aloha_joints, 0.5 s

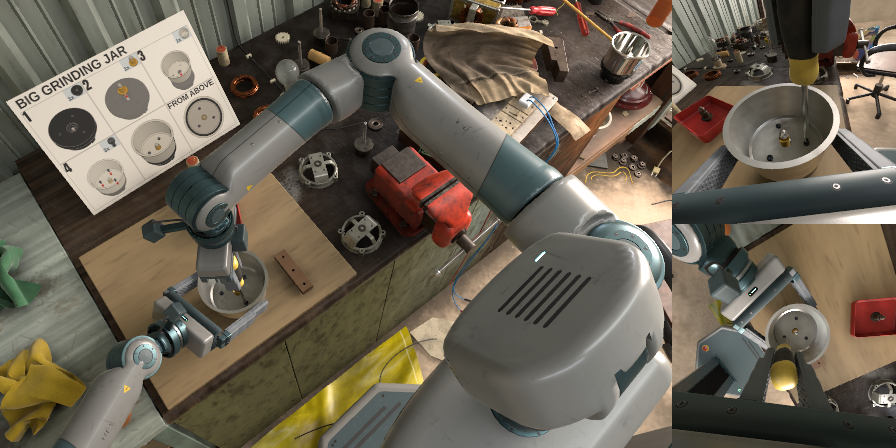R joints 94 7 -92 101 -87 88 -135, 508 82 206, -1 0 -100, 76 -65 0, 32. L joints 55 52 -84 110 -73 25 -53, 541 76 70, 15 -85 -50, -98 -17 0, 121. Torso joints 699. Base. Camera 109 201 1080, 35 -33 -88, -68 -73 0
[0.957, 0.915, -1.462, 1.913, -1.265, 0.445, -0.930, 0.95, 1.632, 0.117, -1.608, 1.768, -1.514, 1.531, -2.350, 0.25, 0.699, 0.000, 0.000, 0.000]

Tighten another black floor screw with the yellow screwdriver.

[0.959, 0.915, -1.460, 1.912, -1.262, 0.448, -0.930, 0.87, 1.647, 0.118, -1.637, 1.775, -1.512, 1.497, -1.510, 0.00, 0.698, 0.000, 0.000, 0.000]
